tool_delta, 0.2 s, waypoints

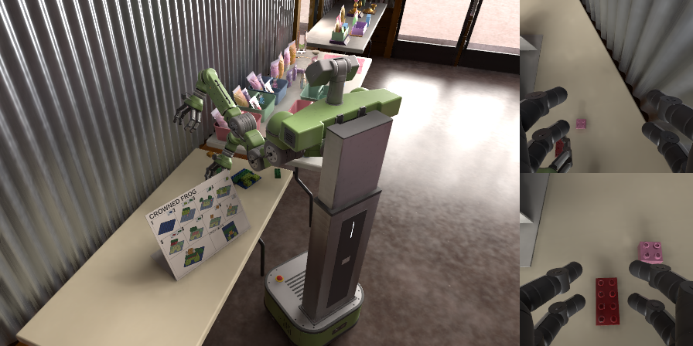R -225 1207 1511, -44 76 -47, -73 0 69, 44, tips 18 -30 147, 18 30 147, -18 30 147, -18 -30 147. L -357 922 1588, -47 76 -44, -68 0 73, 75, tips 18 46 146, 18 -45 147, -18 -46 146, -18 45 146. Base. Camera 1279, 0 60 80, 100 -1 0

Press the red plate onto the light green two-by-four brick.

R503499505501500499500t500500500i500500500m500500500r500500499 L500501500500500500501t500500500i500500500m500500500r500500500 B500500500
